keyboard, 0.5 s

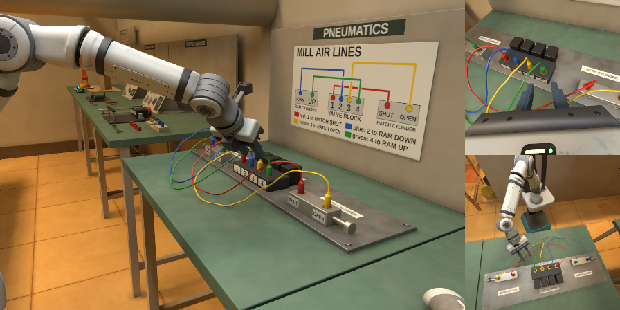R 50 228 829, 43 69 59, 81 0 -58, 34. Camera 362, 0 27 96, 100 -1 0

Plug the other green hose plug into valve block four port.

> a34 r39 s36 z36
